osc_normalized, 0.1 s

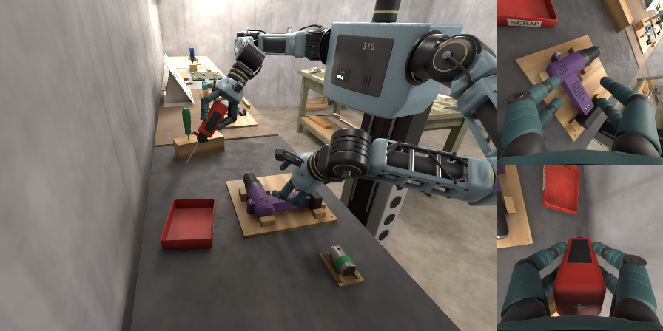R 511 -139 221, 63 14 -77, 77 -23 59, 33, tips 19 -25 130, 19 24 130, -19 24 130, -19 -27 130. L 413 133 138, 4 -72 -69, -60 -57 56, 55, tips 19 36 131, 19 -36 131, -19 -36 131, -19 36 131. Base. Camera 727 577 489, -37 -79 -49, -91 42 1

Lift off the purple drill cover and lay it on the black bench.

[0.000, 0.000, 0.000, 0.000, 0.000, 0.000, 0.67, 0.000, 0.000, 0.000, 0.000, 0.000, 0.000, 0.000, 0.000, 0.000, 0.000, 0.000, 0.000, -0.036, 0.002, -0.013, 0.051, 0.072, 0.060, 0.00, 0.000, 0.000, 0.000, 0.000, 0.000, 0.000, 0.000, 0.000, 0.000, 0.000, 0.000, 0.000, 0.000, 0.000, 0.000]
